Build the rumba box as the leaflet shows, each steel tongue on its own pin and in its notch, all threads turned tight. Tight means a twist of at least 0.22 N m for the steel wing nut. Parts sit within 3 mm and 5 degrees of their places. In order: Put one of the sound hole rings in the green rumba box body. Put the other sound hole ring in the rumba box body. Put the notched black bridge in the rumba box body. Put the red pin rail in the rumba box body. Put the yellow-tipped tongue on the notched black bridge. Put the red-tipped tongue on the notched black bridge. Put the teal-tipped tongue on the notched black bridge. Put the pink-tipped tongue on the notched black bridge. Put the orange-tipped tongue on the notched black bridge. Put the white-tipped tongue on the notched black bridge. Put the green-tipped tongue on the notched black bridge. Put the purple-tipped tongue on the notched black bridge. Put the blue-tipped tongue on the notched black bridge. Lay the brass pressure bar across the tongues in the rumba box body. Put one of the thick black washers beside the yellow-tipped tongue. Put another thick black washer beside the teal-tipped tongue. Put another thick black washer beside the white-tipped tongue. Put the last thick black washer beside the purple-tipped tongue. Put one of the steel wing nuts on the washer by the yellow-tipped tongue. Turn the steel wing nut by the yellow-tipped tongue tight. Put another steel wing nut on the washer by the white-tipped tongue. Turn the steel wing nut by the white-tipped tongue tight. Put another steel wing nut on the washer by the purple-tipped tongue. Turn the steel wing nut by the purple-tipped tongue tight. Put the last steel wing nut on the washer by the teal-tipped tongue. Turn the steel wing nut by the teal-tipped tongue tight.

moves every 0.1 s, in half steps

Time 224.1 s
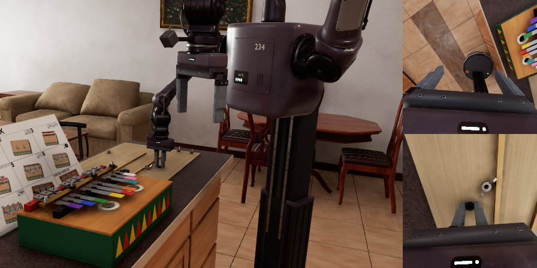C515 R461635637499600500405499532018e509511659 L501540441500600500437500578110e576457443

R493444467
R481446438e486500496
R474454417e468510497
R469462408e445514490
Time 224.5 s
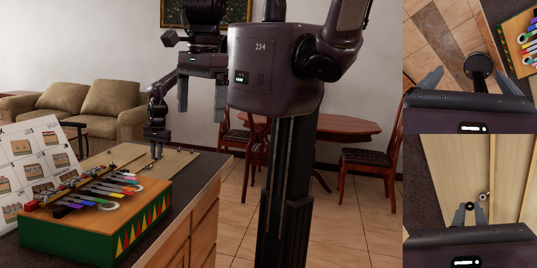C515 R458624625499600500405499532018e507509659 L501540441500600500437500578110e576457443

R470464404e431512486
R470464406e426512481
R471464407e419512474
R471464407500500500500e410506466
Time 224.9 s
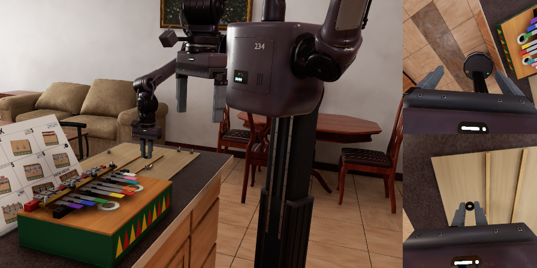C515 R450616604499600500405499532018e492511655 L501540441500600500437500578110e576456443

R474464405e406502456
R472464405e404494449
R470464406
R471464407
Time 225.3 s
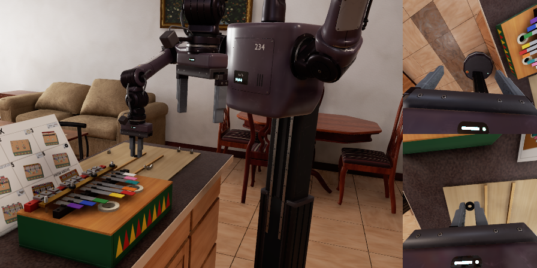C515 R443609584499600500405499532018e472511645 L501540441500600500437500578110e576457443

R470464406
R471466407
R472470405e428474412 Le496500499
R470474404
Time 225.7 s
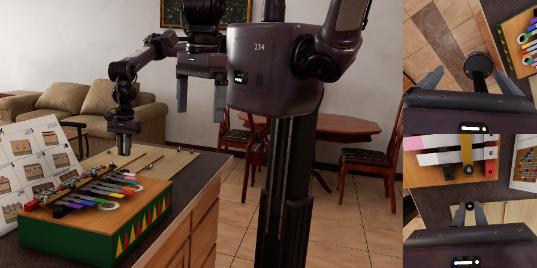C515 R436602563500600500405500532018e455507629 L501540441500600500437500578110e576456443

R468478402
R470484402
R470488402
R470492402
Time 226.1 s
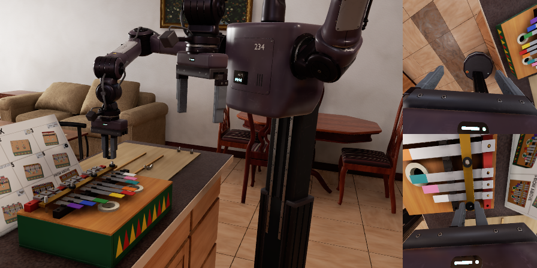C515 R428598541500600500405500532018e445503608 L501540440500600500437500578110e576456443

R470494402e476492389
R470494402500500500500
R468492402
R468494402
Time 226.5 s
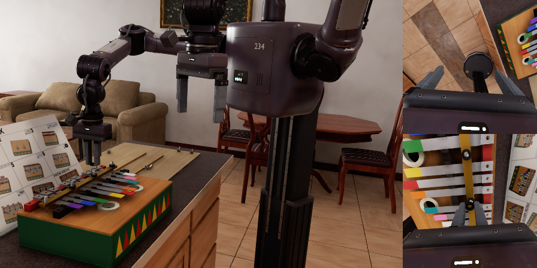C515 R421597519500600501405500532018e441502585 L501540440500600500437500578110e576456443

R468492402
R470492404
R473494413
R476496428
